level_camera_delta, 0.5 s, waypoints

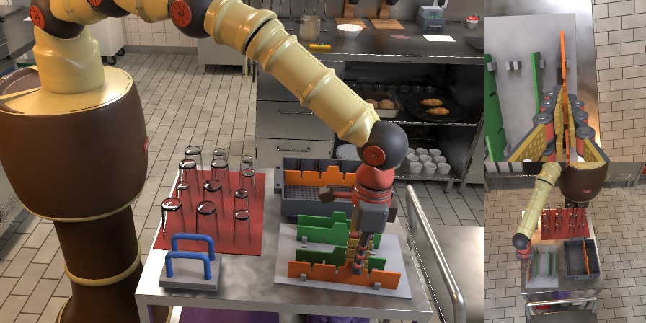R 234 635 605, 0 100 0, -15 0 -99, 3. Base. Camera 699, 0 54 84, 100 0 0

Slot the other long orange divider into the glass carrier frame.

R500424518500500500497
